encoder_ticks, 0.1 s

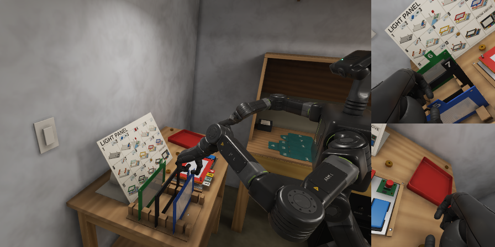R joints 86 39 -90 105 48 -83 84, 525 -159 120, 1 0 -100, 97 -25 1, 18, tips 17 24 107, 17 70 107, 6 43 74, -10 41 66, -22 39 59. L joints 67 67 -58 108 59 -76 45, 499 351 172, 0 0 -100, -99 -12 0, 7, tips 18 -31 106, 18 -63 108, 6 -44 74, -10 -40 66, -21 -39 60. Torso joints 359. Base. Camera 217 967 656, 41 -83 -37, -88 -47 6
3021,2497,1019,3247,2597,1109,3003,18,17,24,107,17,70,107,6,43,74,-10,41,66,-22,39,59,2808,2811,1390,3280,2714,1185,2560,7,18,-31,106,18,-63,108,6,-44,74,-10,-40,66,-21,-39,60,359,0,0,2048

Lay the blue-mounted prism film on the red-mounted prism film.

3021,2497,1019,3247,2597,1109,3003,18,17,24,107,16,70,107,6,44,73,-10,41,65,-21,39,59,2787,2815,1383,3283,2699,1206,2569,8,18,-30,107,17,-63,108,6,-44,74,-10,-40,66,-21,-39,60,359,0,0,2048
